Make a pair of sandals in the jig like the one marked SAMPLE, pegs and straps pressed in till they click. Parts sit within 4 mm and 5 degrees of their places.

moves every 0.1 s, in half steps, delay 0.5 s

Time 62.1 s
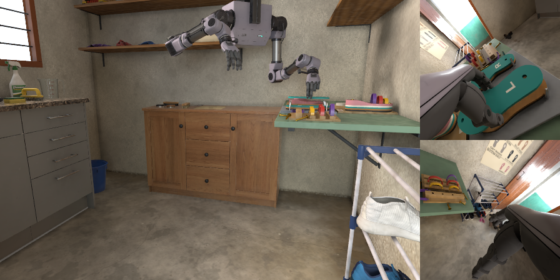C513 R531486619500600500539500408096t515488623i526605624m505606625r484606622l460602603e450454678 L649526672499600498530502595062t516493625i524419625m505413625r488458556l472461551e621496763

L497506499500504500500
L497508499
L499506498
L500514500
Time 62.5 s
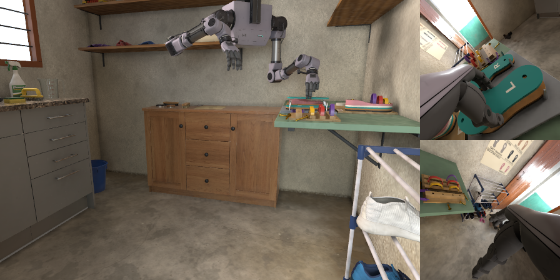C513 R531486619500600500539500408096t515488623i526605624m505606625r484606622l460602603e450454678 L649526672499600498530502595062t516493625i524419625m505413625r488458556l472461551e619496762

L500528500
L501536502
L500534500
L500524500
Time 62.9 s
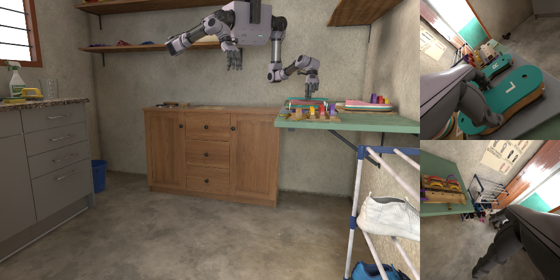C513 R531486619500600500539500408096t515488623i526605624m505606625r484606622l460602603e450454678 L649527672499600498532502595062t516493625i524419625m505413625r488458556l472461551e619496762

hold
hold
hold
Lt500487499i500506499m500507499l500499500
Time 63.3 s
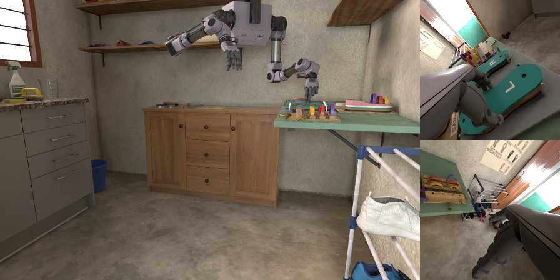C513 R531486619500600500539500408096t515488623i526605624m505606625r484606622l460602603e450454678 L649534672499600498532502595062t516493625i524419625m505413625r488458556l472461551e619496763

Lt500496500i500502500m500502500
Lt500501500i500499500m500499500l500501500
Ll500501500
Li500499500m500499500
Lt500501500i500499500m500499500
Lt500503500i500497500m500497500
Lt500505500i501494500m500496500r500501503l500501502
Lt500503500i501492500r500501505l500501505
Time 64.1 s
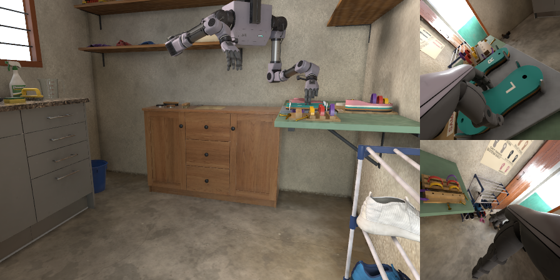C513 R531486619500600500539500408096t515488623i526605624m505606625r484606622l460602603e450454678 L649535672499600498532502595065t516495624i524418625m505412625r488458556l472461551e618496763

Lt499500500m500499500r500501505l500502505
L500496500r500501506l500501505
L500478500r500501505l500500504
L506458500t500499500r500501504
L529456511
L557462525l500500501
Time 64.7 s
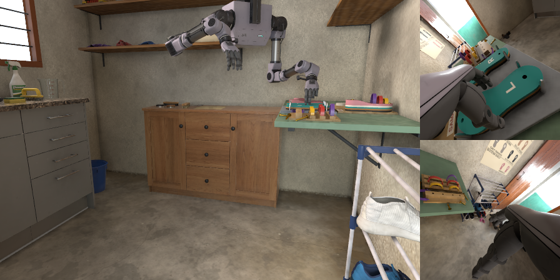C513 R531486619500600500539500408096t515488623i526605624m505606625r484606622l460602603e450454678 L649535672499600498532502595075t516499624i524411625m505408625r488459560l473462554e618496763

L583480540
L597494544
L602500546
L599500545
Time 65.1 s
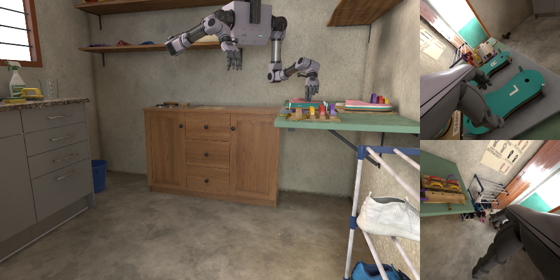C513 R531486619500600500539500408096t515488623i526605624m505606625r484606622l460602603e450454678 L651528673500600498532502595074t515498624i525409625m505408625r489460565l473462559e623495765

L599500545
L599500545500498500500
L599500545
L599502545
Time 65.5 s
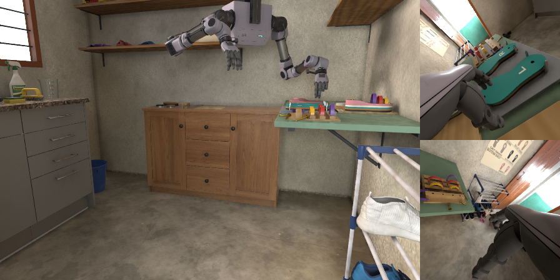C513 R531486619500600500539500408096t515488623i526605624m505606625r484606622l460602603e450454678 L668526681499600499532502595074t515498624i525409625m505408625r489460566l473462560e646489776

L602500546
L602498546
L602500546
L602500546500498500500
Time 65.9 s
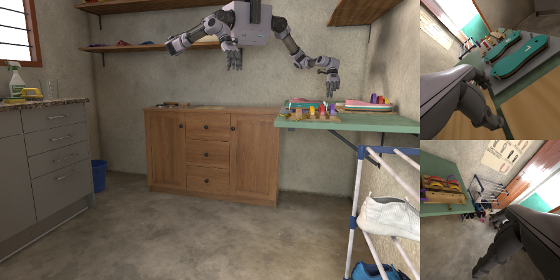C513 R531486619500600500539500408096t515488623i526605624m505606625r484606622l460602603e450453678 L690526691499600499531502595074t515498624i525409625m505408625r489460566l473462560e672468789

L599500543
L597502544
L575508536
L555514526
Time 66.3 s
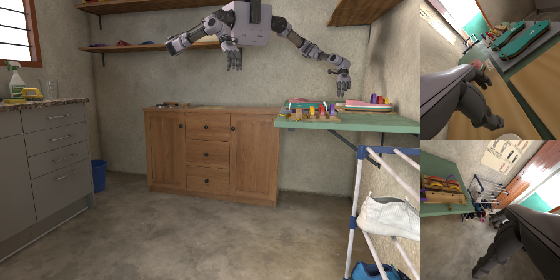C513 R531486619500600500539500408096t515488623i526605624m505606625r484606622l460602603e450454678 L713526701499600498531502595074t515498624i525409625m505408625r489460566l473462560e687450791

L525512513
hold
hold
L500500500
